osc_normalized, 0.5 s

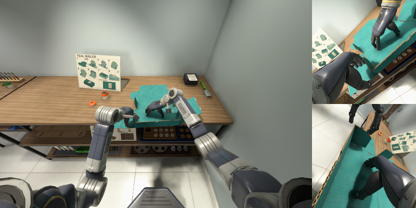R 582 10 16, 3 3 -100, 16 99 4, 96, tips 13 -11 122, 21 104 125, 5 100 126, -13 105 122, -28 103 103. L 492 160 79, 6 0 -100, -99 12 -6, 60, tips 15 -9 125, 21 -84 126, 4 -84 125, -12 -85 122, -28 -87 109. Base. Head 0 45. Camera 110 0 597, 71 0 -70, 0 -100 0

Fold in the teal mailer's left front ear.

[0.002, -0.002, -0.001, 0.000, 0.000, 0.000, -0.72, 0.008, -0.004, 0.000, 0.000, 0.000, 0.000, -0.003, 0.029, -0.002, 0.000, 0.000, 0.000, 0.000, 0.000, 0.000, -0.032, -0.239, 0.005, 0.005, 0.075, 0.001, 0.21, 0.003, -0.060, -0.006, -0.002, 0.104, 0.001, 0.000, 0.092, -0.004, 0.000, 0.101, 0.001, 0.000, 0.098, 0.001, 0.000, 0.000, 0.000, 0.000, 0.000]
